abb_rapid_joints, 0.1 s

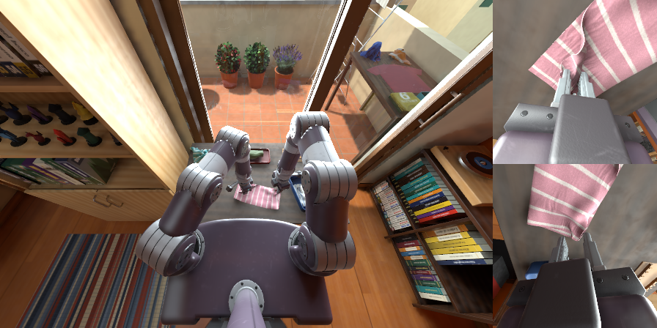R joints -3 48 30 101 4 1 -111, 382 -171 71, 0 0 -100, 94 35 0, 30. L joints -28 71 8 95 5 7 -44, 393 12 15, -1 0 -100, -92 -39 1, 17. Torso joints 835. Base. Head 0 57. Camera 12 -1 897, 54 0 -84, 0 -100 0
T_ROB_R: MoveAbsJ [-3.2,47.8,29.9,101.0,4.2,1.3,-111.3], vmax, fine, tool0;
T_ROB_R: g_MoveTo 30.1;
T_ROB_L: MoveAbsJ [-27.7,71.4,7.8,94.5,4.6,6.5,-43.6], vmax, fine, tool0;
T_ROB_L: g_MoveTo 17.2;
Set_torso [835.0];
Set_base [0.0,0.0,0.0];
Set_head [0.0,57.4];

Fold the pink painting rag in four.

T_ROB_R: MoveAbsJ [-3.2,47.7,29.9,101.0,4.2,1.3,-111.4], vmax, fine, tool0;
T_ROB_L: MoveAbsJ [-27.4,71.6,7.7,94.0,3.9,6.9,-43.3], vmax, fine, tool0;
T_ROB_L: g_MoveTo 19.3;
Set_base [0.0,-0.1,0.0];
Set_head [-0.1,57.4];
